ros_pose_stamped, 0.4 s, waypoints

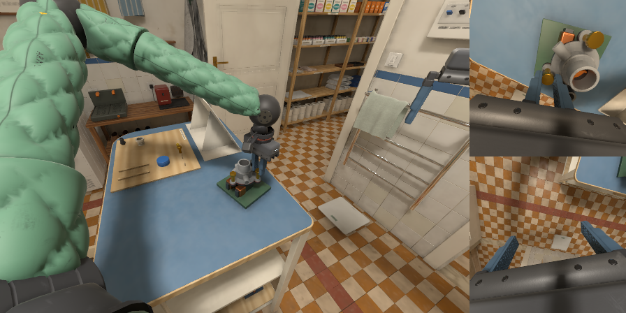R 598 -189 1215, 0 0 -100, 24 97 0, 110. L 612 179 965, 0 1 -100, 37 93 0, 20. Base. Head 26 36. Camera 140 38 1372, 73 36 -59, 44 -90 0
right_pose: {position: {x: 0.5977, y: -0.1892, z: 1.2146}, orientation: {x: -0.122, y: -0.993, z: 0.001, w: 0.002}}
right_gripper: {position: 0.1100}
left_pose: {position: {x: 0.6121, y: 0.1788, z: 0.9648}, orientation: {x: -0.189, y: -0.982, z: -0.002, w: 0.002}}
left_gripper: {position: 0.0202}
base: {forward: 0.0000, left: 0.0000, turn_left: 0.000}
head: {pan: 0.451, tilt: 0.621}

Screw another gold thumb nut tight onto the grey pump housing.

right_pose: {position: {x: 0.5979, y: -0.1884, z: 1.2146}, orientation: {x: -0.122, y: -0.993, z: 0.001, w: 0.002}}
left_pose: {position: {x: 0.6132, y: 0.1782, z: 0.9635}, orientation: {x: -0.598, y: -0.801, z: 0.000, w: 0.000}}
left_gripper: {position: 0.0120}
